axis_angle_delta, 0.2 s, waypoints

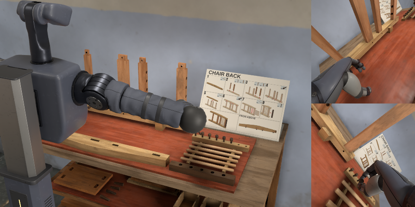R 519 -431 116, 25 -27 -93, 96 16 21, 3, tips 16 33 124, 16 58 125, 7 45 63, -10 43 56, -22 42 51. L 484 192 91, -11 -23 -97, -91 42 0, 55, tips 15 -12 125, 23 -81 126, 6 -82 126, -10 -41 66, -21 -39 60. Base. Camera -985 -917 1000, 82 38 -43, 41 -91 -1

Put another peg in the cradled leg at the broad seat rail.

right position: -0.1 3.6 -0.2; rotation: -0.69 -0.10 0.72 9.8; gripper: 0.0; thumb: 0.1 1.1 -0.3; index: 0.1 -1.0 -0.4; middle: 0.0 0.0 0.0; ring: 0.0 0.0 0.0; little: 0.1 -0.1 0.0
left position: 0.0 0.0 0.0; rotation: -0.53 0.03 0.85 0.1; gripper: 5.4; thumb: 0.0 0.0 0.0; middle: 0.0 0.0 0.0; ring: 0.0 0.0 0.0; little: 0.0 0.0 0.0
base: 0.0 0.0 0.0
